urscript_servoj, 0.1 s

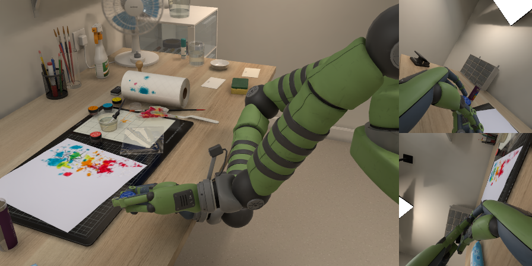R joints 73 101 52 110 -57 -76 34, 674 -302 112, 89 32 33, 36 -93 -8, 16, tips 12 20 147, 16 65 145, 6 38 70. L joints -47 81 -11 87 29 -60 50, 673 -314 125, 51 -77 -37, -86 -45 -25, 33, tips 16 -7 146, 15 -74 144, 6 -35 76. Torso joints 476. Camera 821 330 646, -37 -78 -50, -90 43 1
servoj([1.2721, 1.7701, 0.9152, 1.9257, -0.9976, -1.3189, 0.5852]) # right
rq_move(220) # right
set_thumb([0.012, 0.020, 0.147]) # right
set_index([0.016, 0.065, 0.145]) # right
set_middle([0.006, 0.038, 0.070]) # right
servoj([-0.8276, 1.4221, -0.1937, 1.5181, 0.4997, -1.0438, 0.8713]) # left
rq_move(185) # left
set_thumb([0.016, -0.007, 0.146]) # left
set_index([0.015, -0.074, 0.144]) # left
set_middle([0.006, -0.035, 0.076]) # left
set_torso([0.476])

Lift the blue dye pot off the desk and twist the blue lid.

rq_move(254) # right
set_thumb([0.010, 0.039, 0.146]) # right
set_index([0.018, 0.041, 0.136]) # right
set_middle([0.006, 0.037, 0.067]) # right
servoj([-0.7665, 1.3769, -0.2016, 1.5560, 0.2753, -0.9757, 0.9761]) # left
rq_move(188) # left
set_thumb([0.015, -0.008, 0.146]) # left
set_index([0.016, -0.074, 0.144]) # left
set_middle([0.007, -0.034, 0.079]) # left
